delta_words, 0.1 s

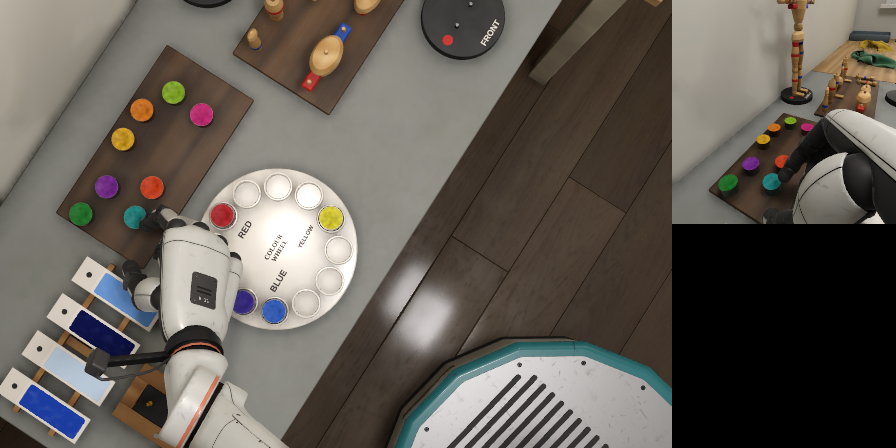R -254 1293 57, -54 81 22, 35 -2 94, 20, tips 21 37 177, 21 96 178, 9 61 105, -14 57 94, -31 55 84. Base. Camera 1357, 0 100 7, 100 0 0

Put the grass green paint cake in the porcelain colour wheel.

R left 41 away 23 ccw 7 open 1t500500500i500499500m500500500r500500500l500500500 B500500500
